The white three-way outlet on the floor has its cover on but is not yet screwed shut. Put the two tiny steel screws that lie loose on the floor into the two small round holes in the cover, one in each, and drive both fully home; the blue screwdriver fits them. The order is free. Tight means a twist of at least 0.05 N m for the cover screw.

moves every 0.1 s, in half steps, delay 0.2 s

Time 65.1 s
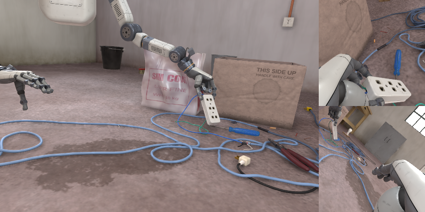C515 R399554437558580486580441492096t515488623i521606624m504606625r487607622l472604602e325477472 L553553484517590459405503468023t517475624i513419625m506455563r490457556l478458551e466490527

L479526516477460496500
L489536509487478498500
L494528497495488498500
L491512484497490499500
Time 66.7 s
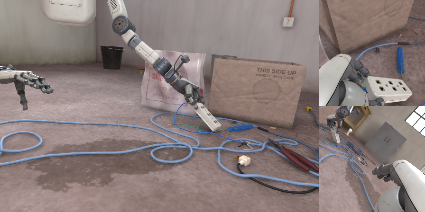C515 R399554437558580486580441492096t515488623i521606624m504606625r487607622l472604602e325477472 L544561474542580457433496426023t517475624i513419625m506455563r490457556l478458551e460487509

L503498489
hold
hold
hold
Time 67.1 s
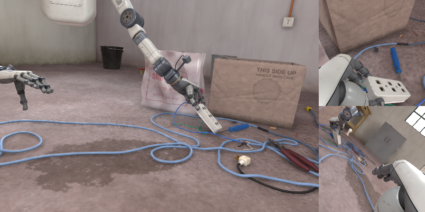C515 R399554437558580486580441492096t515488623i521606624m504606625r487607622l472604602e325477472 L545561471545580459436496423023t517475624i513419625m506455563r490457556l478458551e469479505

hold
L499490494500502500500
L500476496
L500472500504506500500
L507480496510518501500
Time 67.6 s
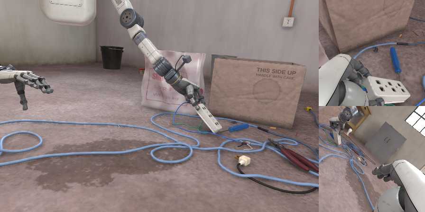C515 R399554437558580486580441492096t515488623i521606624m504606625r487607622l472604602e325477472 L545560470544580459436496423023t517475624i513419625m506455563r490457556l478458551e467481505

L511488487513530502500
L515488482514534501500
L514490481514534501500
L513490479514534501500
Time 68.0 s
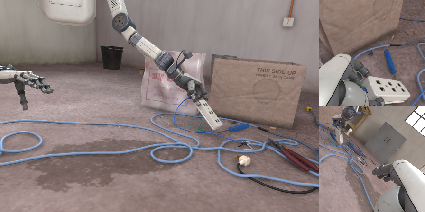C515 R399554437558580486580441492096t515488623i521606624m504606625r487607622l472604602e325477472 L546556469538583458427499432023t517475624i513419625m506455563r490457556l478458551e460485506

L513494482514530501500
L508514486509520500500
L504528495505510502500
L503518501510506506500
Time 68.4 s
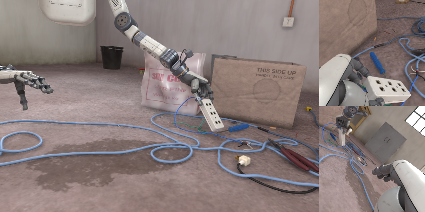C515 R399554437558580486580441492096t515488623i521606624m504606625r487607622l472604602e325477472 L548554465527588460412505452023t517475624i513419625m506455563r490457556l478458551e463483506

L506496503516506509500
L506488503520508512500
L506486506521512513500
L506488511523514513500
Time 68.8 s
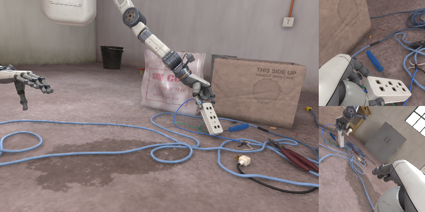C515 R399554437558580486580441492096t515488623i521606624m504606625r487607622l472604602e325477472 L549557464521591465409505458023t517475624i513419625m506455563r490457556l478458551e472478506

L506490515520516512500
L506492524516518507500
L503496526511518503500e471522498
L500500521
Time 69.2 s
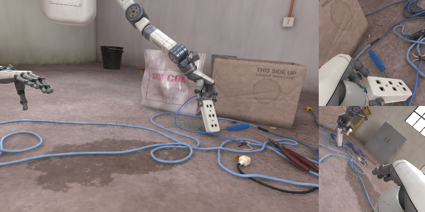C515 R399554437558580486580441492096t515488623i521606624m504606625r487607622l472604602e325477472 L550555467509597479405502468023t517475624i513419625m506455563r490457556l478458551e474475504

L499500507503504501500
hold
hold
hold
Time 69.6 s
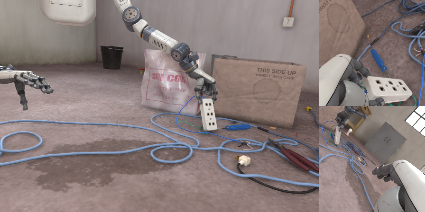C515 R399554437558580486580441492096t515488623i521606624m504606625r487607622l472604602e325477472 L550555471506598483403502476023t517475624i513419625m506455563r490457556l478458551e470478504

hold
hold
hold
L508498507495496507500
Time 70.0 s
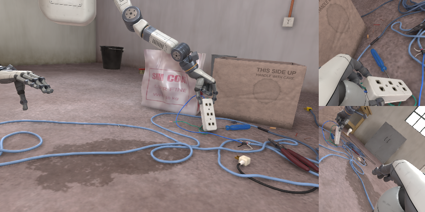C515 R399554437558580486580441492096t515488623i521606624m504606625r487607622l472604602e325477472 L550555471506598483403502476023t517475624i513419625m506455563r490457556l478458551e470478504

L515498515490494515500
L514498526493502513500
L508500539498512505500
L507500546500518500500
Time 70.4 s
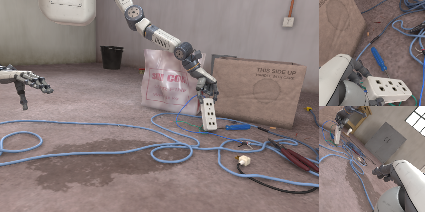C515 R399554437558580486580441492096t515488623i521606624m504606625r487607622l472604602e325477472 L552554472501598479404496474023t517475624i513419625m506455563r490457556l478458551e473476505

L507500546500520500500
L511500544500520500500
L516498541500518500500
L518498538500518500500
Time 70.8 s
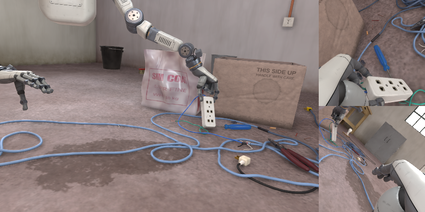C515 R399554437558580486580441492096t515488623i521606624m504606625r487607622l472604602e325477472 L553554481496598478401493485023t517475624i513419625m506455563r490457556l478458551e471480508

L516496533502516499500
L507486517502510499500
L500474500
L498480492
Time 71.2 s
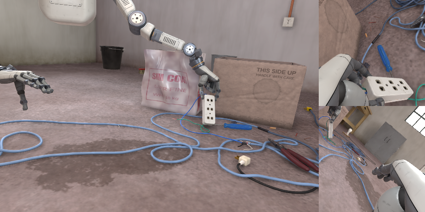C515 R399554437558580486580441492096t515488623i521606624m504606625r487607622l472604602e325477472 L556554489494598479400493498023t517475624i513419625m506455563r490457556l478458551e474481514

hold
hold
L500500500
hold
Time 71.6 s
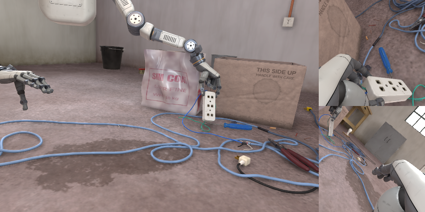C515 R399554437558580486580441492096t515488623i521606624m504606625r487607622l472604602e325477472 L557550489494598480400493500023t517475624i513419625m506455563r490457556l478458551e473482513

hold
hold
L504490498496490497500
L505482497490478494500
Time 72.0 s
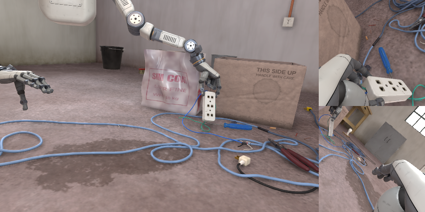C515 R399554437558580486580441492096t515488623i521606624m504606625r487607622l472604602e325477472 L557551489494598480400493499023t517475624i513419625m506455563r490457556l478458551e473482513

L508490498486466492500
L510504501485458490500
L511508503484454488500
L511510503482454487500e493490474
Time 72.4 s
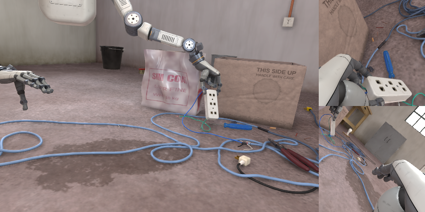C515 R399554437558580486580441492096t515488623i521606624m504606625r487607622l472604602e325477472 L558548489501596473401497485023t517475624i513419625m506455563r490457556l478458551e470482510

L509510504483456489500e499486478
L507510501485458490500
L507508501487462489500
L508508498485466490500
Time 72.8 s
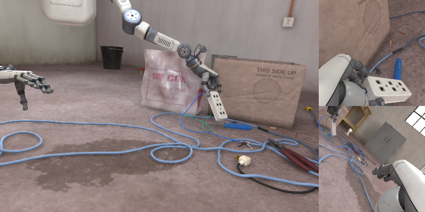C515 R399554437558580486580441492096t515488623i521606624m504606625r487607622l472604602e325477472 L561550489520591464412501453023t517475624i513419625m506455563r490457556l478458551e468480506

L509510500488468491500
L507520501493480495500
L504526500496492497500
L501520502
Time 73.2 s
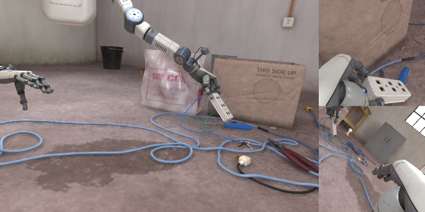C515 R399554437558580486580441492096t515488623i521606624m504606625r487607622l472604602e325477472 L563552488535586463427501432023t517475624i513419625m506455563r490457556l478458551e471479507

L499510507500498500500
hold
hold
hold
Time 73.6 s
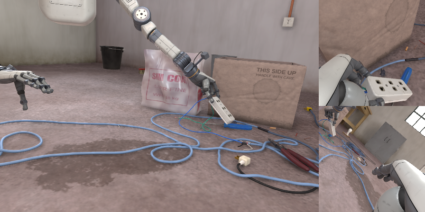C515 R399554437558580486580441492096t515488623i521606624m504606625r487607622l472604602e325477472 L563556489538585463429501429023t517475624i513419625m506455563r490457556l478458551e479476513

hold
hold
L495500496501498502500
L487500493503496505500
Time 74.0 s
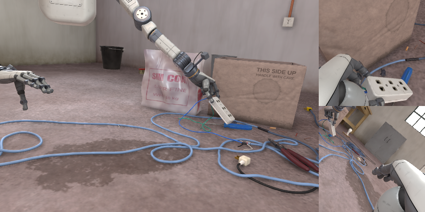C515 R399554437558580486580441492096t515488623i521606624m504606625r487607622l472604602e325477472 L563556489537585463429501429023t517475624i513419625m506455563r490457556l478458551e479476513

L482498492504496507500
L478496494507496508500
L476494493508494510500
L473494492508494510500
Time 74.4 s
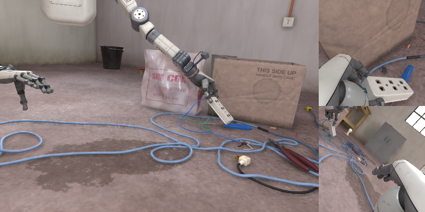C515 R399554437558580486580441492096t515488623i521606624m504606625r487607622l472604602e325477472 L561556488536587466431500428023t517475624i513419625m506455563r490457556l478458551e476478510

L473494492508494510500
L476492493506494511500
L485494497
L495498498501498502500
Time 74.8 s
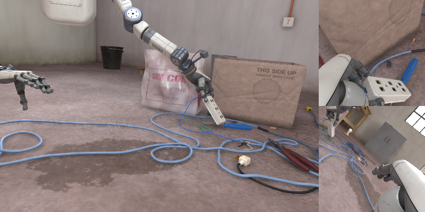C515 R399554437558580486580441492096t515488623i521606624m504606625r487607622l472604602e325477472 L555555486531591472434499425023t517475624i513419625m506455563r490457556l478458551e469479504

L500500500
hold
hold
hold
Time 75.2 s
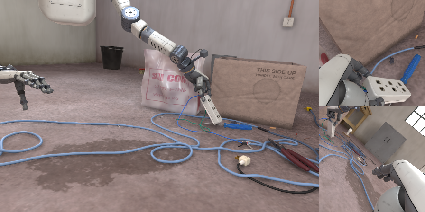C515 R399554437558580486580441492096t515488623i521606624m504606625r487607622l472604602e325477472 L553555486529592474435498424023t517475624i513419625m506455563r490457556l478458551e468478503

hold
hold
hold
L489468488e468490463
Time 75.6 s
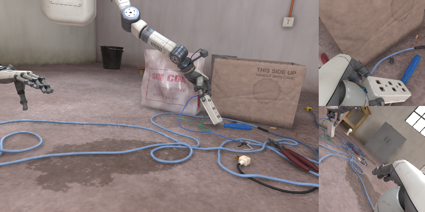C515 R399554437558580486580441492096t515488623i521606624m504606625r487607622l472604602e325477472 L553555486529592474435498424023t517475624i513419625m506455563r490457556l478458551e468478503

L475440475503504501500e438484436
L460444465508520502500e428484439
L454460457513538502500e432486455
L453478455514546501500e442490470
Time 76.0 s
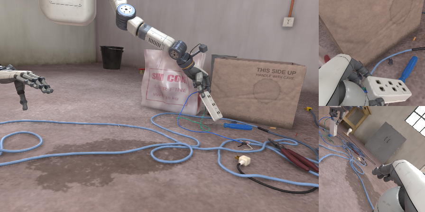C515 R399554437558580486580441492096t515488623i521606624m504606625r487607622l472604602e325477472 L551548483528592474434499424023t517475624i513419625m506455563r490457556l478458551e461477496

L454490454517550502500e453494480
L457500455518552504500
L458498452518554504500
L456498453517552502500
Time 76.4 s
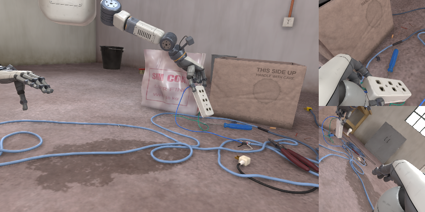C515 R399554437558580486580441492096t515488623i521606624m504606625r487607622l472604602e325477472 L541543474519595476414504449023t517475624i513419625m506455563r490457556l478458551e448474488

L456498453517552502500
L456500453518552504500e472526520
L456498453518552504500e479536532
L452500451516554505500e485534535
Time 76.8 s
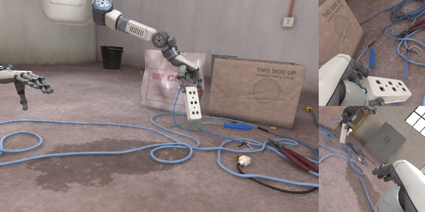C515 R399554437558580486580441492096t515488623i521606624m504606625r487607622l472604602e325477472 L531543464509598483401506486023t517475624i513419625m506455563r490457556l478458551e441475488

L456498453515552503500e495528532
L452502458512554505500e499530535
L447504465507552508500e502532540
L439508476498552513500e503536551
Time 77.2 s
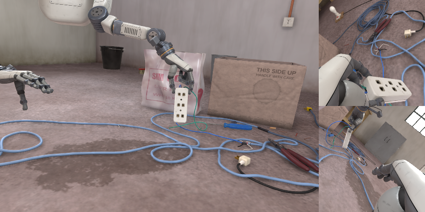C515 R399554437558580486580441492096t515488623i521606624m504606625r487607622l472604602e325477472 L521542454501600494404503526023t517475624i513419625m506455563r490457556l478458551e438482495

L433510487489550517500e506536561
L431510490485548518500e513534566
L431510490485550518500e522530565
L432512492486550519500e531524561
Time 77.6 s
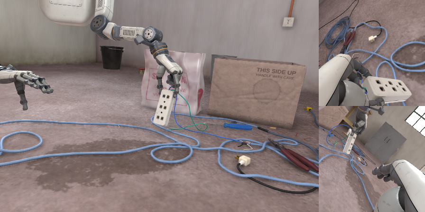C515 R399554437558580486580441492096t515488623i521606624m504606625r487607622l472604602e325477472 L507544449491600496421496561023t517475624i513419625m506455563r490457556l478458551e438489505

L433512494484548520500e537516555
L433512494485548522500e541508546
L430512493485550522500e547502536
L433512491486548519500e547498524
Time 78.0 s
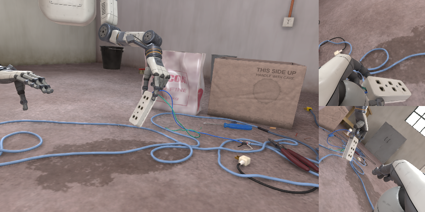C515 R399554437558580486580441492096t515488623i521606624m504606625r487607622l472604602e325477472 L491546447476597491449495586023t517475624i513419625m506455563r490457556l478458551e444495518

L432514492486546519500e546492513
L429518496486542519500e539490508
L428524501488536516500e523494501
L433530507492522511500e501502506
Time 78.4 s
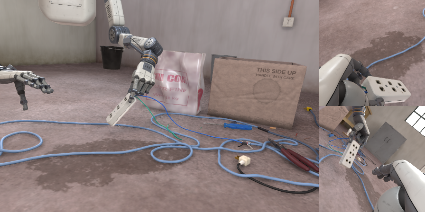C515 R399554437558580486580441492096t515488623i521606624m504606625r487607622l472604602e325477472 L475549445459591494485500599023t517475624i513419625m506455563r490457556l478458551e453494524

L448528510496508505500e492506518
L469520510e495506516
hold
hold
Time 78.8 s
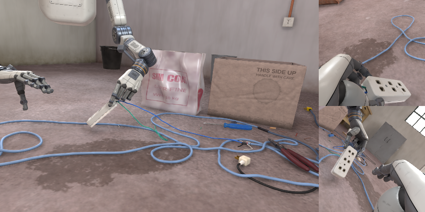C515 R399554437558580486580441492096t515488623i521606624m504606625r487607622l472604602e325477472 L460555447451587497504505600023t517475624i513419625m506455563r490457556l478458551e455494526

hold
hold
L500508500t501470490i505532493
L500520500t500475493i504527495
L504528500501498493500t500478494i504523496
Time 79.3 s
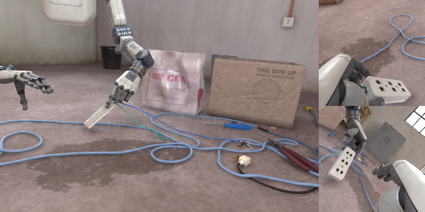C515 R399554437558580486580441492096t515488623i521606624m504606625r487607622l472604602e325477472 L459556447451587497503505600023t517475624i513419625m506455563r490457556l478458551e455495527

L512532500503496485500t500481495i503520497
L512532500503496480500t501482496i503518498
L510532501503496480500t500484496i502516498e504500507
L505532502503496480500t501485497i502515499e503502510
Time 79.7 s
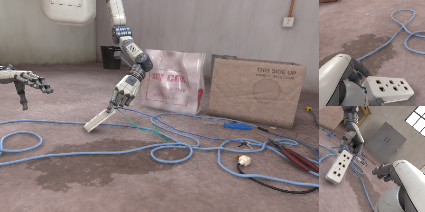C515 R399554437558580486580441492096t515488623i521606624m504606625r487607622l472604602e325477472 L460562448456590497502504600024t516476624i514419625m506455563r490457556l478458551e455494526

L504530503503494480500i502514499e495504507
L497528499501494481500t501486497e490504508
L496526500503496480500i501514498e495502507
L494526501503496480500t501487497e491502505
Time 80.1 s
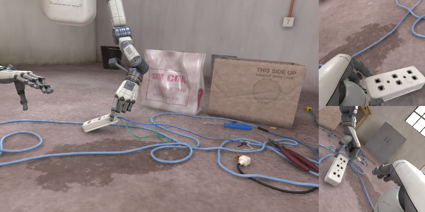C515 R399554437558580486580441492096t515488623i521606624m504606625r487607622l472604602e325477472 L462568448469595498499502600025t516477625i515419626m506455563r490457556l478458551e454495527

L493524499502496478500i500513498e490502503
L490522499502496478500t502487497i501513499e490504503
L493518499503496480500i501512499e490504503
L493514499501496481500e486504503
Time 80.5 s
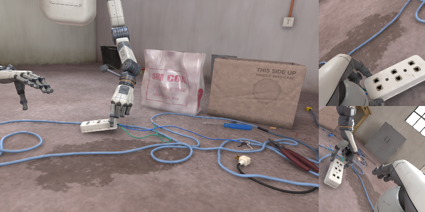C515 R399554437558580486580441492096t515488623i521606624m504606625r487607622l472604602e325477472 L462574448484599499496501600025t516477625i514419625m506455563r490457556l478458551e453495528

L493512499501496481500e478504501
Le483504498
hold
L502500499
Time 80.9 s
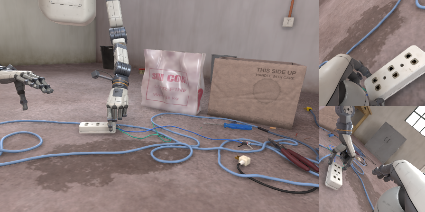C515 R398554437558580486580441492096t515488623i521606624m504606625r487607622l472604602e325477472 L461578448498600500494500600025t518477625i514419625m506455563r490457556l478458551e449496529

hold
hold
hold
L500500500t501492499i501508500
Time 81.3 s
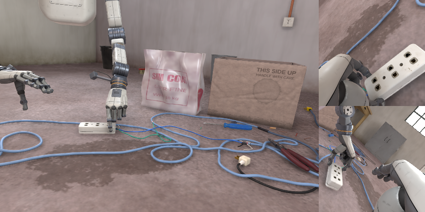C515 R399554437558580486580441492096t515488623i521606624m504606625r487607622l472604602e325477472 L461578448499600500493500600025t518477625i514419625m506455563r490457556l478458551e449496528

Lt500498500i500502500
Lt500502500i500499500
Lt500503500i500496500
Lt500509500i500493500m500500501r500501501l500500501
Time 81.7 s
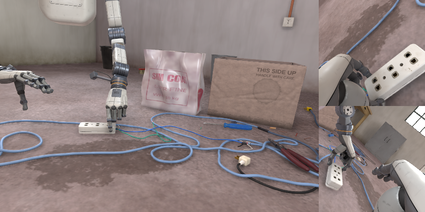C515 R399554437558580486580441492096t515488623i521606624m504606625r487607622l472604602e325477472 L461578448499600500493500600026t518478625i514418625m506455563r490457556l478458551e449496528

Lt498516500i500490500m500501505r500502503l500502504
Lt498513500i501496500m500502507r500503505l500501503
Lt498507499i501502500m500502508r500502506l501502505
Lm500500506r500501504l500500503
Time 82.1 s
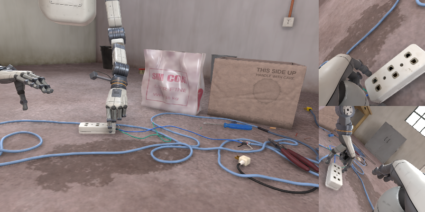C515 R399554437558580486580441492096t515488623i521606624m504606625r487607622l472604602e325477472 L461578448499600500493500600042t517489625i514409625m506455566r490458558l478459553e449496528

Lm500500504l500500503
Lr500500502l500500502
Lm500500501r500500502
L500496500m500500501r500500502
L500486500r500500502l501500501
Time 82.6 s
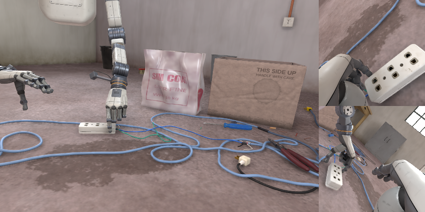C515 R399554437558580486580441492096t515488623i521606624m504606625r487607622l472604602e325477472 L461578448499600500493500600043t515493624i515413625m506457573r490460563l478460557e449496528

L500474500e507502517
L504460503l500501501e516500525
L509450504l500501501e517500527
L522440506e520498528
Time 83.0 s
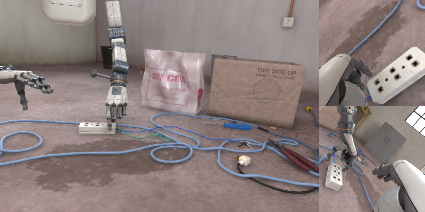C515 R399554437558580486580441492096t515488623i521606624m504606625r487607622l472604602e325477472 L461575448499600500493500600043t515493624i515413625m506457574r490460566l479460559e449496530

L534438508e527494524
L542448509e531492519
L537466509e529492511
L521484505e517496506
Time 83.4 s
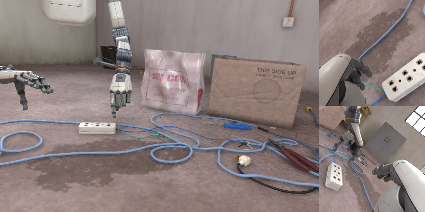C515 R399554437558580486580441492096t515488623i521606624m504606625r487607622l472604602e325477472 L465562449500600500493500600043t515493624i515413625m506457574r490460566l478461560e454496537

L507496501e504498500
Le499500498
hold
Lt501500501i500499500
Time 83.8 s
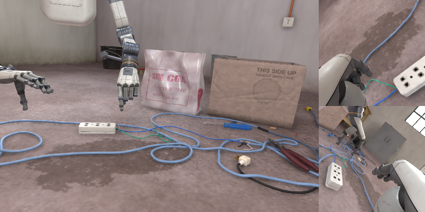C515 R399554437558580486580441492096t515488623i521606624m504606625r487607622l472604602e325477472 L470558450499600500493500600043t515493624i515413625m506457574r490460566l478461560e458495538

Lt517490501i501489499m500500510r500500502
Lt545467493i505466490m498483538r499497524l501502508
Lt554443476i507458483m497435549r495464552l495487535
Lt535428459i509461477m498401524r493411539l486449542
